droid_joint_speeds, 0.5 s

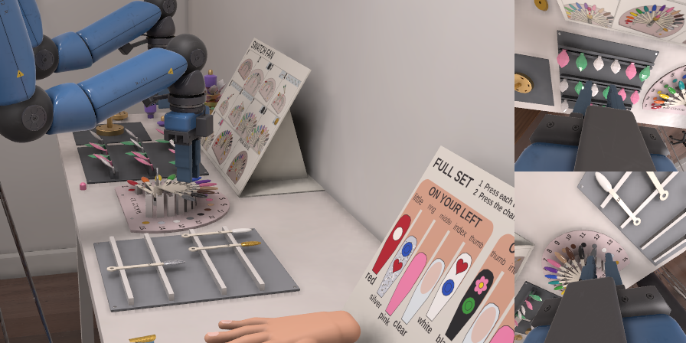R joints -22 6 101 0 -107 60, 443 -67 99, 0 0 -100, -61 -79 0, 20. L joints 22 13 100 0 -112 -22, 472 375 134, 1 -1 -100, 0 -100 1, 31. Torso joints 758. Base. Camera 148 -1572 594, 26 92 -31, 96 -27 1

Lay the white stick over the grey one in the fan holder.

[0.45, -0.02, -0.22, 0.00, 0.24, -1.60, 0.79, 0.00, 0.00, 0.00, 0.00, 0.00, 0.00, 0.67, 0.000, 0.000, 0.000, 0.000]
